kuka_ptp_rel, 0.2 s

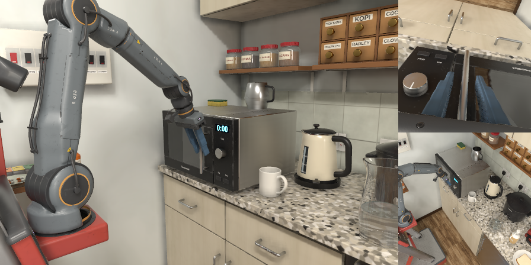R joints -16 5 118 -10 34 20, 599 127 155, 41 2 -91, -4 100 0, 40. Torso joints 602. Camera -105 -777 432, 60 78 -18, 79 -61 -2

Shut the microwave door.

PTP_REL {A1 -0.15, A2 -1.26, A3 0.84, A4 -0.31, A5 0.08, A6 0.34}
GRIP(79.8)
